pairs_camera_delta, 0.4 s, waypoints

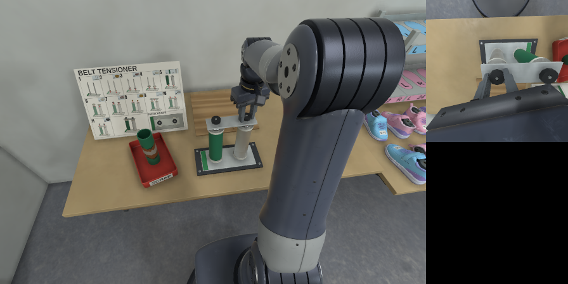R 113 -85 701, 0 63 78, -91 32 -25, 30. Base. Head -8 51. Camera 729, 0 -63 -78

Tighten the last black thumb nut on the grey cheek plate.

position x=+0 y=-1 z=-1 rotation rx=+0.2 ry=+0.7 rz=+0.8 grip=+12 | base forward=+0 left=+0 turn_left=+0.0 | head pan=-0.1 tilt=-0.1
